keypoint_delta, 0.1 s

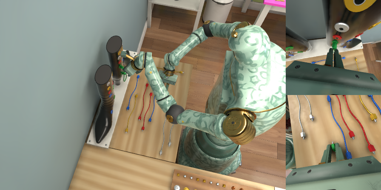R 142 1443 810, -18 82 -54, -95 0 32, 14. L -71 1239 835, -47 82 31, 56 0 83, 5. Base. Camera 1459, 1 88 48, 100 -2 0

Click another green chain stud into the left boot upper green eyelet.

R500499502486500504513500495 L498501500501500505496500498 B500500500
